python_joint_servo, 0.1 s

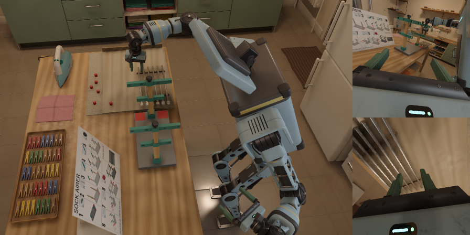R joints 127 59 -110 77 -82 82 -60, 555 -465 130, 1 0 -100, 97 -23 1, 47. L joints -6 17 69 118 -46 101 -64, 214 422 186, 56 -83 -1, -83 -56 0, 110. Torso joints 420. Base. Camera 532 995 1384, -9 -65 -76, -99 12 2
right.servo_j([2.214, 1.032, -1.912, 1.349, -1.437, 1.426, -1.053])
right.gripper.move(0.047)
left.servo_j([-0.097, 0.298, 1.197, 2.066, -0.806, 1.755, -1.119])
left.gripper.move(0.110)
torso.move(0.420)
base.move(0.000, 0.000, 0.000)

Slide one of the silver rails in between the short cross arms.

right.servo_j([2.157, 1.079, -1.914, 1.338, -1.456, 1.372, -1.281])
left.servo_j([-0.097, 0.299, 1.197, 2.064, -0.806, 1.756, -1.119])
